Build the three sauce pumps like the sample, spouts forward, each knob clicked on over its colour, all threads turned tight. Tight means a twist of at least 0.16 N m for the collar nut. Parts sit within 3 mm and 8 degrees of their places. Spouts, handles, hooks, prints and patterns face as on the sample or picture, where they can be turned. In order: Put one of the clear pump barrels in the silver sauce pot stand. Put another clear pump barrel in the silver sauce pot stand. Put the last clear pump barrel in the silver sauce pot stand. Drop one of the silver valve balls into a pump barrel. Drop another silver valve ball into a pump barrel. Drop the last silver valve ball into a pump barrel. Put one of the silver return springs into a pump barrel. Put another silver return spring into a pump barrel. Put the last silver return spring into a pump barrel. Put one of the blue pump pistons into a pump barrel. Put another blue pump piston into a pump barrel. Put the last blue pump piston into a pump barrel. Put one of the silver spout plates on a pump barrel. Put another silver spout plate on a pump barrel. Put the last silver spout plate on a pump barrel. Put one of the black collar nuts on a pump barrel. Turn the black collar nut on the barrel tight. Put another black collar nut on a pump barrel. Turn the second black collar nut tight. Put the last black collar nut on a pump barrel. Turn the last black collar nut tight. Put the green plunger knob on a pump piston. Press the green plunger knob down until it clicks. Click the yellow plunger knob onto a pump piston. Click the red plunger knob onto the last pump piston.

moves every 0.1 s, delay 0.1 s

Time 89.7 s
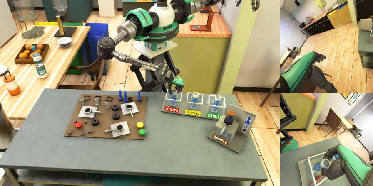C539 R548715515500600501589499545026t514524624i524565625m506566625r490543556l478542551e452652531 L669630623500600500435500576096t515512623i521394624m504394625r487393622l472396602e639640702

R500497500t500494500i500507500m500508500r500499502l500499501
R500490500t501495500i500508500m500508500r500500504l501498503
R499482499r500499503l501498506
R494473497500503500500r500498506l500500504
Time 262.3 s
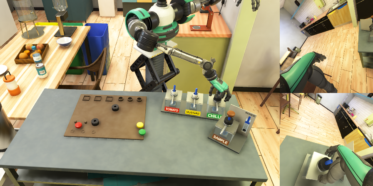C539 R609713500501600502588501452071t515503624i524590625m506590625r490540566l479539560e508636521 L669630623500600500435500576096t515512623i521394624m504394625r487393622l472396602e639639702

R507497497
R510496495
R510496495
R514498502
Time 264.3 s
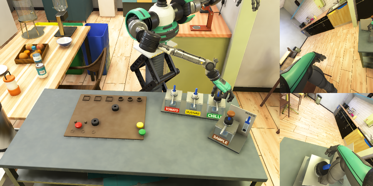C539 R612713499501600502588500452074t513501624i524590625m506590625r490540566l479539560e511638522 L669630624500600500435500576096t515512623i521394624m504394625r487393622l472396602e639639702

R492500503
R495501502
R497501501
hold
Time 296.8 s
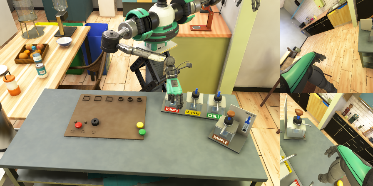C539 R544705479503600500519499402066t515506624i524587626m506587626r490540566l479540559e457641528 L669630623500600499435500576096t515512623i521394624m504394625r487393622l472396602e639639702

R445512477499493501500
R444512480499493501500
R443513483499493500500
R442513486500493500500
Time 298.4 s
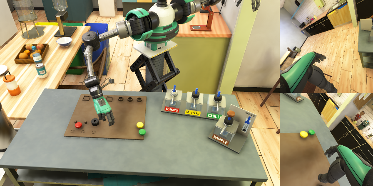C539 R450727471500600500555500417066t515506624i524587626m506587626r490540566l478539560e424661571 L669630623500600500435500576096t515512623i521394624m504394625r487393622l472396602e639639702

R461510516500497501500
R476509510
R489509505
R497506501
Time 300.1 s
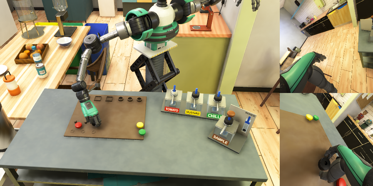C539 R432739478499600500559500419049t515515624i524580626m506577626r490540566l478539560e424668576 L669630623500600500435500576096t515512623i521394624m504394625r487393622l472396602e639639702

Rt500504500i500494500m500494500
Rt500504500i500493500m500494500
Rt500499500i500493500m500499500
Ri500493499m500500499
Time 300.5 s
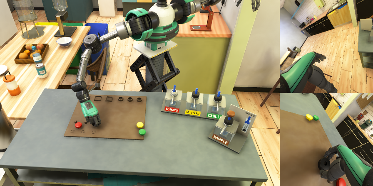C539 R432739478499600499559500419039t515518625i524573626m506570626r490540566l478539560e424668576 L669630623500600500435500576096t515512623i521394624m504394625r487393622l472396602e639639702

Rt500504499i500497499m500497499
R500499500t501514498i499496499m500493498r500500498l501501498
R500493500t501516498i499496499m500493498r500500497
R502485501500499500500t501516498i499494499m500493498l501501497
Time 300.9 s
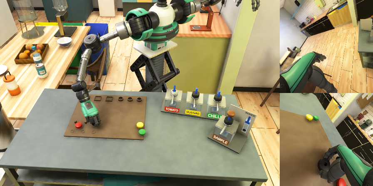C539 R432739478499600500559500419037t515517624i524570626m506569625r490540566l478539560e424668576 L669630623500600500435500576096t515512623i521394624m504394625r487393622l472396602e639639702

R511479504500496500500t501516497i499492498r500500497l501500497
R521475507500491499500m500492497r500500497
R533475510500483499500r500500497l500500498
R540476512500476500500t501518496i499491498m500491497r500500497l500500498
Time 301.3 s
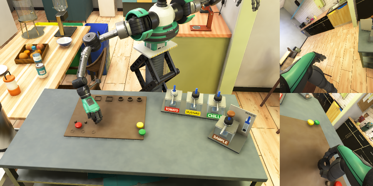C539 R436731480499600499564500423035t515519624i524570626m506569625r490540562l479540556e423665578 L669630623500600500435500576096t515512623i521394624m504394625r487393622l472396602e639639702

R543478513501471500500t501520496i499490498m500490497l500500498
R543479514501470500500t502521495r500501497l500501498
R543479513501470499500l500501498e503499487
R543480513501470499500r500501498l500501498
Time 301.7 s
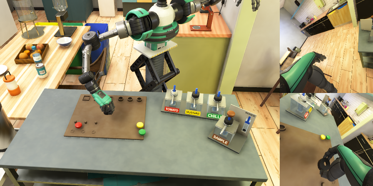C539 R453722485499600499587501451035t515519624i524570626m507569625r490540559l479540553e423663577 L669630623500600500435500576096t515512623i521394624m504394625r487393622l472396602e639639702

R543480513500469499500m499489496r500501498
R543481514500469499500
R543480514500470499500
R543480513501470500500i498489497r500502499l500501499
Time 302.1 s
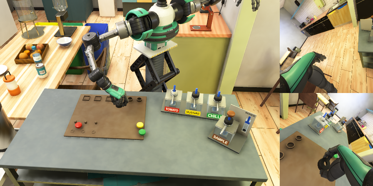C539 R470714490500600498600500492035t515519624i524570626m506569625r490542556l478541551e424662570 L669630623500600500435500576096t515512623i521394624m504394625r487393622l472396602e639639702

R543481513501470500500
R543481514501470500500e512490471
R543481514500471499500
R544481513500471499500
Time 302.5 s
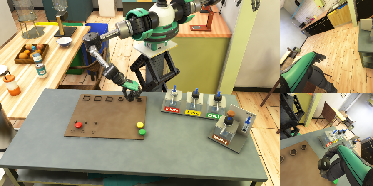C539 R488706496500600499594501534035t515519624i524570626m506568625r490543555l478542551e428657558 L669630623500600500435500576096t515512623i521394624m504394625r487393622l472396602e639639702

R544482513500471500500
R543483514500470500500
R543484514500470500500
R544484514500470500500
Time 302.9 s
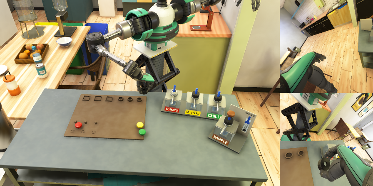C539 R506699502500600498572501569035t515519624i524570626m506568625r490543555l478542551e436650545 L669630623500600500435500576096t515512623i521394624m504394625r487393622l472396602e639639702

R544485514500471500500
R545486514500471499500e541475471
R545489514500471499500
R546491514500471500500
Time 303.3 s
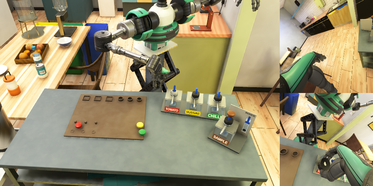C539 R524693508501600498537501593035t515519624i524570626m506568625r490543555l478542551e451641532 L669630623500600500435500576096t515512623i521394624m504394625r487393622l472396602e639639702

R546497515500472500500
R545503514500475499500
R535515511500482499500e541493489
R523524508499490500500e528500493
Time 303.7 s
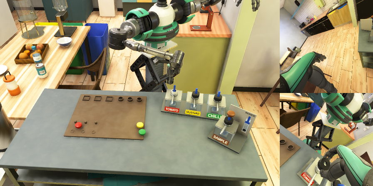C539 R543691514501600499498501600035t515519624i524570626m506568625r490543555l478542551e472634523 L669630623500600500435500576096t515512623i521394624m504394625r487393622l472396602e639639702

R510524504499496500500e515504496
R502517501
R498510499
R499504499
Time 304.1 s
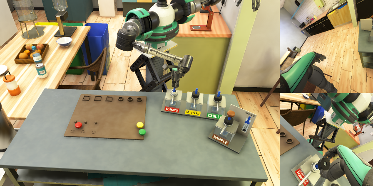C539 R549700516501600499489501599035t515519624i524570626m506568625r490543555l478542551e480634521 L669630623500600500435500576096t515512623i521394624m504394625r487393622l472396602e639639702

R500501500
hold
hold
R500500500
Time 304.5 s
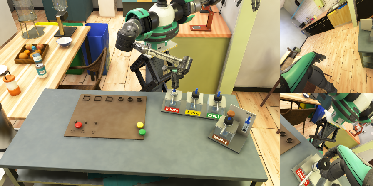C539 R549701516502600498489502599035t515519624i524570626m506568625r490543555l478542551e480635521 L669630623500600500435500576096t515512623i521394624m504394625r487393622l472396602e639639702

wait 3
R498500500
R497500500501500499500t500521495
R498502500
R499504500
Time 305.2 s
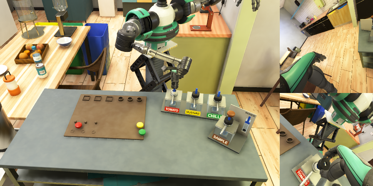C539 R548702516503600499489501599035t515519624i524570626m506568625r490543555l478542551e479635521 L669630623500600500435500576096t515512623i521394624m504394625r487393622l472396602e639639702

R500506500
R500506500
R500506500
R500506500
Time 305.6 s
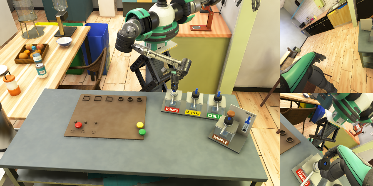C539 R548704516503600499489501599035t514519624i524569625m506568625r490543555l478542551e479636521 L669630623500600500435500576096t515512623i521394624m504394625r487393622l472396602e639639702

R500506500t502521496i499490498
R500506500
R500506501
R500505501
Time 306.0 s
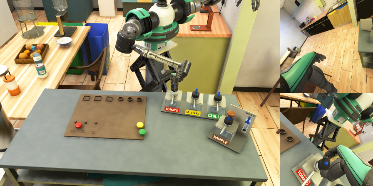C539 R548707516503600499489501599035t514519624i524569626m506568625r490543555l478542551e480637521 L669630623500600500435500576096t515512623i521394624m504394625r487393622l472396602e639639702

R500505501
R500506500
R500506500
R500506500
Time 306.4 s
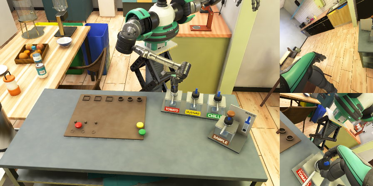C539 R548709516503600499489501599035t514519624i524569626m506568625r490543555l478542551e480638520 L669630623500600500435500576096t515512623i521394624m504394625r487393622l472396602e639639702

R500505500
R500504500
R500502500t503521495
hold
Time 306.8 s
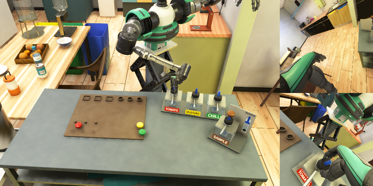C539 R548711516503600499489501599035t515519624i524569626m506568625r490543555l478542551e480639520 L669630623500600500435500576096t515512623i521394624m504394625r487393622l472396602e639639702

hold
hold
R499500501500507500500
R500501501500522500500
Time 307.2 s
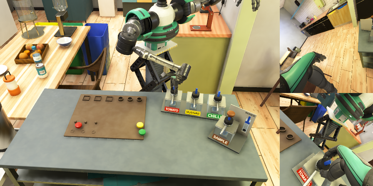C539 R548711516503600499490501599035t515519624i524570626m506568625r490543555l478542551e480639520 L669630623500600500435500576096t515512623i521394624m504394625r487393622l472396602e639639702

R499501500500535500500
R499501500501541500500
R499500500501542499500
R499501501501542499500
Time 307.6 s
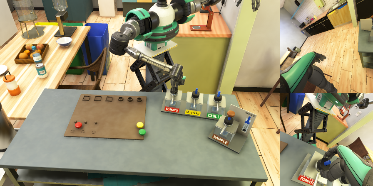C539 R548711516502600499536501593035t515519624i524569626m506568625r490543555l478542551e470641522 L669630623500600500435500576096t515512623i521394624m504394625r487393622l472396602e639639702

R499501501501534499500
R500501501501519500500
hold
R500501500500501500500
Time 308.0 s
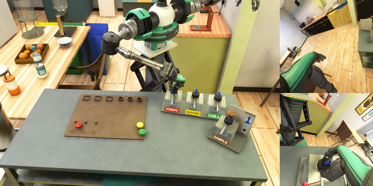C539 R548711516502600499569500572035t514519624i524569626m506568625r490543555l478542551e459643527 L669630624500600500435500576096t515512623i521394624m504394625r487393622l472396602e639639702

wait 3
R499501501t502512498i499494499m500494498
Rt500501500i500499500m500499500
Rt500499500i500501500m500501500
Rt500499500i500502500m500502500
R500501501t500499500i500502500m500502500
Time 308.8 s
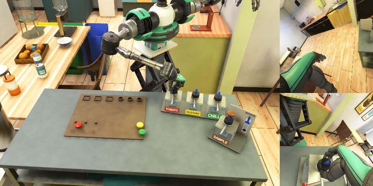C539 R548711516502600498569500572038t514517624i524570626m506569625r490543555l478542551e459643527 L669630623500600500435500576096t515512623i521394624m504394625r487393622l472396602e639639702

R501500501t500498500i500503500m500503500
R502499502t501493500i500509500m500510500r500499502l500499501
R502499503t501488500i500514500m500514500r500498506l501498505
R502499504t501486500i500516500m500516500r500498504l501498504
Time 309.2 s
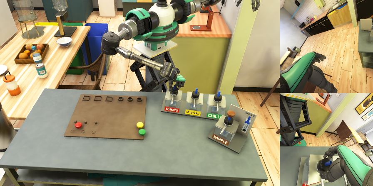C539 R549712516502600499569500572045t514514624i524575626m506574625r490543556l478542551e459643527 L669630623500600500435500576096t515512623i521394624m504394625r487393622l472396602e639639702

R503499503t500491500r500497504l501499506
R503499503t500498500i499505499r500498504l500499504
R503499504l500499504
R504499505l500500502
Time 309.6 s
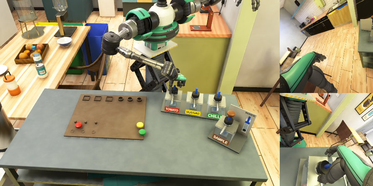C539 R550711518502600499569500572073t515502625i524590626m506589626r490539562l479539557e459643527 L669630623500600500435500576096t515512623i521394624m504394625r487393622l472396602e639639702

R503499506r500500502
R500499513
R497500520r500501501
R502500524t500503500r500501501
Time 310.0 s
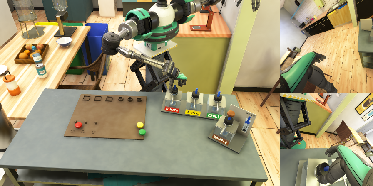C539 R551711520502600498569500572074t515501624i523590625m506590625r490539565l478539559e459643527 L669630623500600500435500576096t515512623i521394624m504394625r487393622l472396602e639639702

R509500522t500505500
R518500515t500506500
R522500505e518495491
R522500494t499503500e522493490
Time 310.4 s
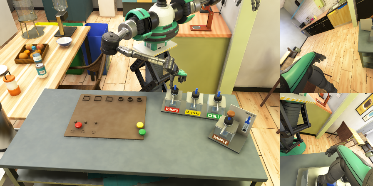C539 R553711529502600498569500572072t516503624i523590625m506590625r490540566l478539559e459643527 L669630624500600500435501576096t515512623i521394624m504394625r487393622l472396602e639639702

R518500486t497501500
R509501480t496499500
R500501476t495496500
R489502478t496492500
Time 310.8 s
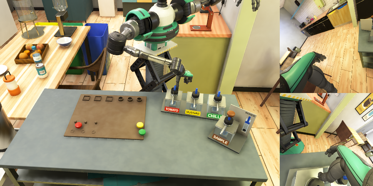C539 R561711525502600499569500572065t517511624i523590625m506590625r490540566l478539559e467641524 L669630624500600499435500576096t515512623i521394624m504394625r487393622l472396602e639639702

R481502483t499489500
R475502494t502489500
R474501504t507490500
R479500516t510494500
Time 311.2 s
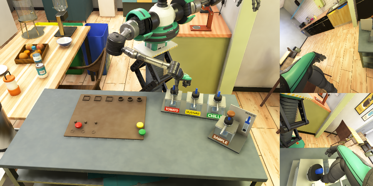C539 R556712518502600498569500573072t507503624i523590625m506590625r490540566l478539559e464642525 L670630623500600500435500576096t515512623i521394624m504394625r487393622l472396602e639639702

R487500522t509499500
R499500523t507502500
R509500520t503504500e503495498
R517501513t499505500
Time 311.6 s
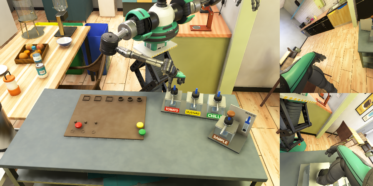C539 R550712524502600498569500572078t516498624i523590625m506590625r490540566l478539559e457644528 L669630623500600500435500576096t515512623i521394624m504394625r487393622l472396602e639639702

R521500505t497504501
R521501495t496503501
R518500487t495502500
R511501479t494501500
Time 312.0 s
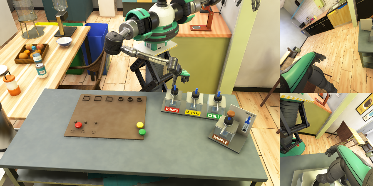C539 R558712529502600499569500572071t519504625i523590625m506590625r490540566l478539559e464642525 L669630624500600500435500576096t515512623i521394624m504394625r487393622l472396602e639639702

R502501475t493497499
R490501476t494492499
R480501482t497490499
R474501493t501489499
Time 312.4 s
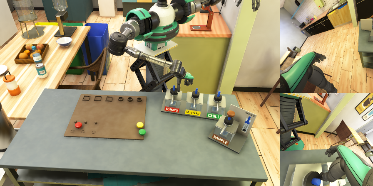C539 R560712521502600498569500572065t511511624i523590625m506590625r490540566l478539559e468642523 L670630624500600499435500576096t515512623i521394624m504394625r487393622l472396602e639639702

R473501504t506490500
R479500515t509495500
R488500522t508499501
R500500524t506502501
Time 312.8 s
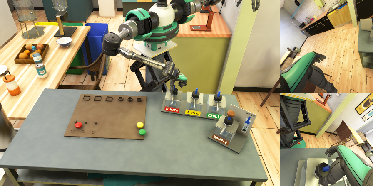C539 R551713520502600499569499572077t511498623i523590625m506590625r490540566l478539559e459644527 L669630623500600500435500576096t515512623i521394624m504394625r487393622l472396602e639639702

R509500521t502504501e503496498
R518500514t500505500
R520500504t498504500
R505501486t498503500
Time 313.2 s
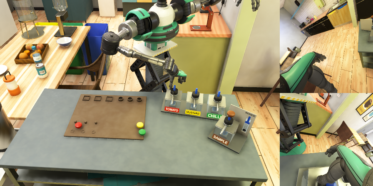C539 R553713529502600498569500572074t517501624i523590625m506590625r490540566l478539559e460643527 L669630623500600500435500576096t515512623i521394624m504394625r487393622l472396602e639639702

R487501470t496502500
R478501463t494498500
R480502465t488491499
R489502477t486493499
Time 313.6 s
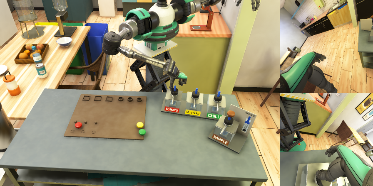C539 R551713522502600498570500572067t524508625i523590625m506590625r490540566l478539559e460643527 L669630624500600499435501576096t515512623i521394624m504394625r487393622l472396602e639639702

R496501490t496497499
R499499498t501500500
Rt503501500
hold
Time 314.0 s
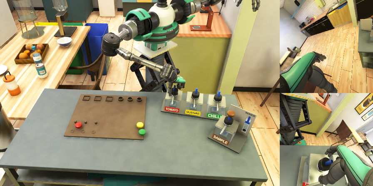C539 R549713515502600499569499572073t512502624i523590625m506590625r490540566l478539559e459644527 L669630623500600500435500576096t515512623i521394624m504394625r487393622l472396602e639639702

hold
hold
hold
R503498503
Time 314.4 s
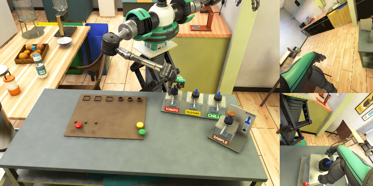C539 R548713515502600499569499572072t514503624i523590625m506590625r490540566l478539559e459644527 L669630623500600500435500576096t515512623i521394624m504394625r487393622l472396602e639639702

R505497506
R506496507
R505496508
R501497514e498497501
